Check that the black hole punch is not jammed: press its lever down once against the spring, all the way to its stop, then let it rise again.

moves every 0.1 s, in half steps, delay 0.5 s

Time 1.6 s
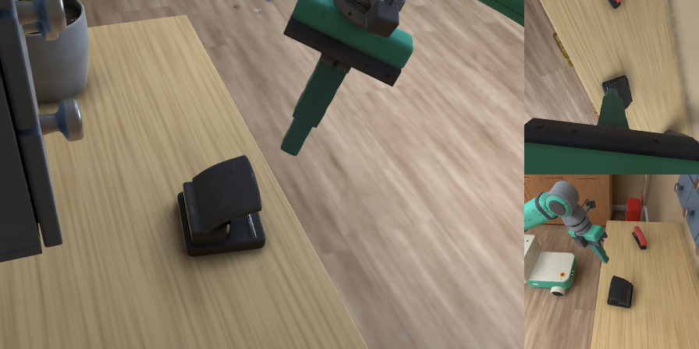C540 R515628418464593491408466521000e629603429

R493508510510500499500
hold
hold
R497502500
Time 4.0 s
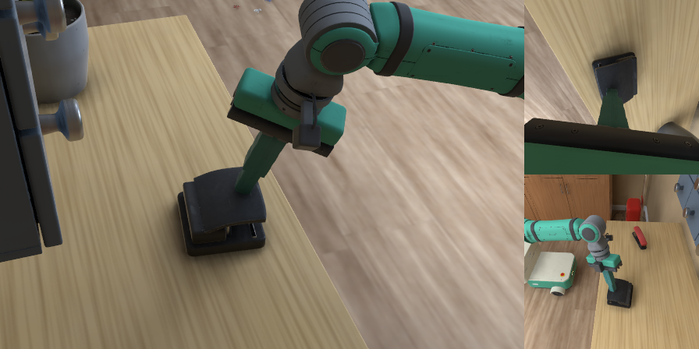C540 R502654431467593518407465510000e621606424

hold
R500528497
R499516496
R496500496e489488500
R493488496e487482501
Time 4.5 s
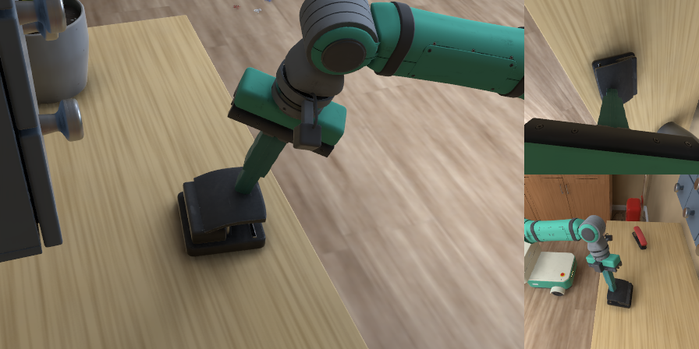C540 R502654431466592518407464510000e621606424

R493480496e487484501
R493472496500500500540e487484501
R501460493500500500540e493480504
R511444492499500499540e498474510
R521428487500500500540e506470514
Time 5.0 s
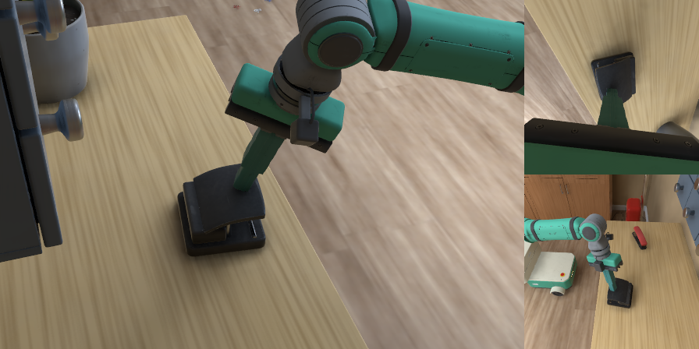C540 R501652430468593518407465510000e620605424

R531418483500500500540e511470517
R538416479500500500540e513468519
R540420478499500499537e513470519
R534436481e508474511
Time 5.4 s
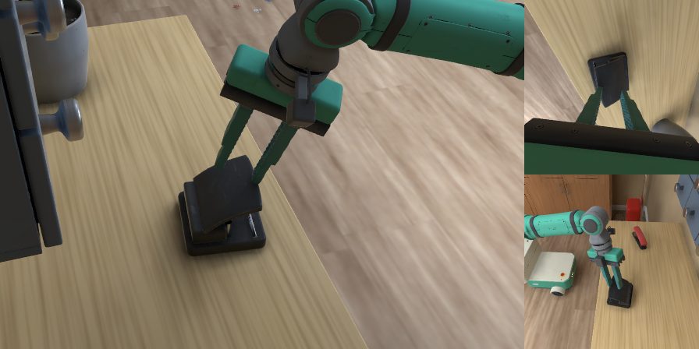C540 R501644429468593518407466510050e618601425

R524456485
R513476493
hold
hold
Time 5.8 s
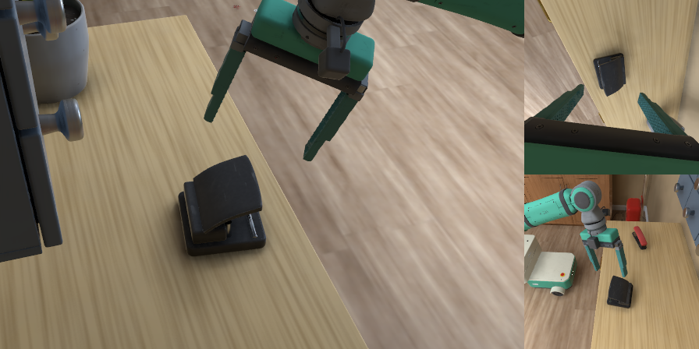C540 R508627426467593518407465510128e620595429

hold
hold
hold
hold
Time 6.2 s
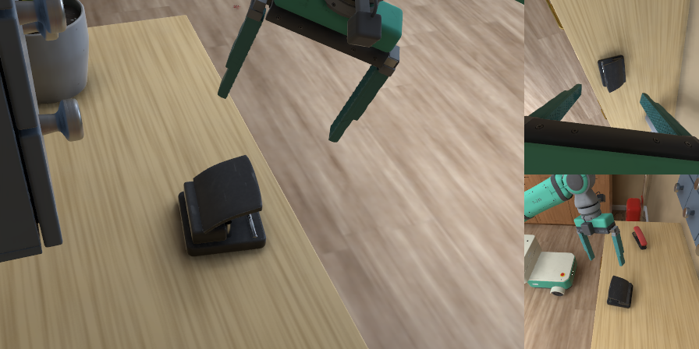C540 R512618423468593517407466511128e622591431

hold
hold
hold
hold
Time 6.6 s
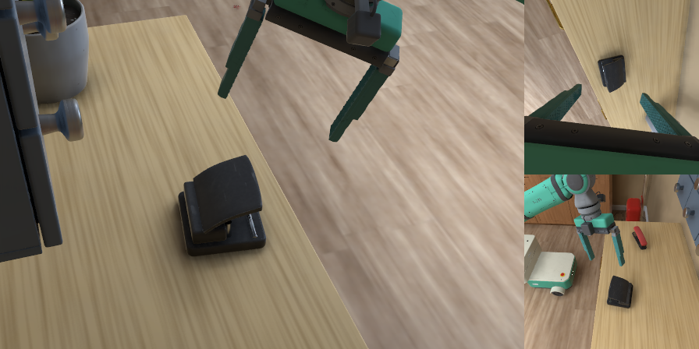C540 R512619423468593517407466511128e622591431

hold
hold
hold
hold
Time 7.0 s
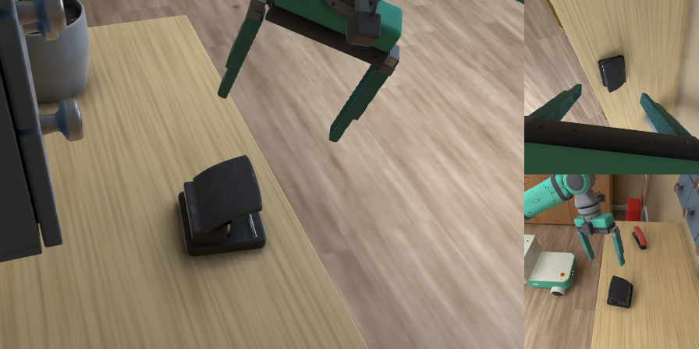C540 R512619423468593517407466511128e622591431

done
